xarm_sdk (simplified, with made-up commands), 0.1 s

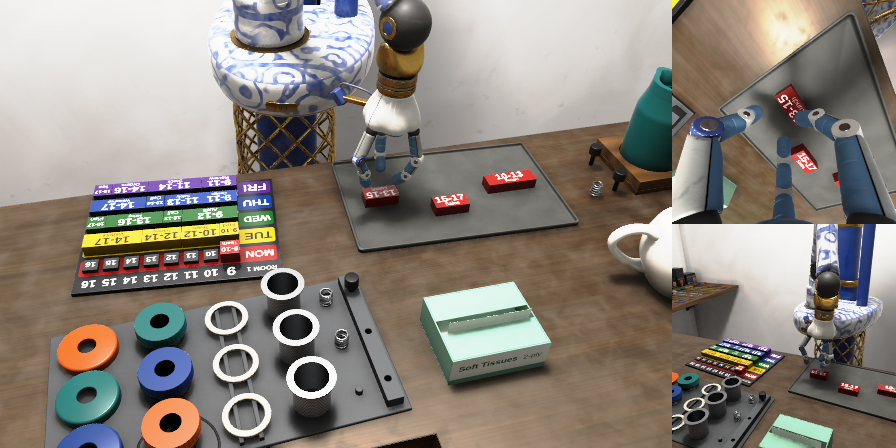R 427 227 75, 6 -6 -100, -63 77 -9, 39, tips 0 -36 148, 20 12 146, -20 11 146. Base. Camera 1272 171 706, -75 -2 -66, -4 100 1
arm.set_servo_cartesian([426.8, 226.7, 74.9, -175.1, 0.4, -140.6])
arm.set_gripper_position(233)
arm.move_thumb(0.0, -36.1, 147.9)
arm.move_index(20.0, 11.5, 146.2)
arm.move_middle(-20.2, 11.4, 146.5)
base.move(0.0, 0.0, 0.0)

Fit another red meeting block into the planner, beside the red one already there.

arm.set_servo_cartesian([404.5, 289.2, 74.7, -175.1, 0.4, -122.6])
arm.set_gripper_position(234)
arm.move_index(19.9, 11.4, 146.3)
arm.move_middle(-20.1, 11.3, 146.5)
base.move(-0.1, -0.1, 0.0)
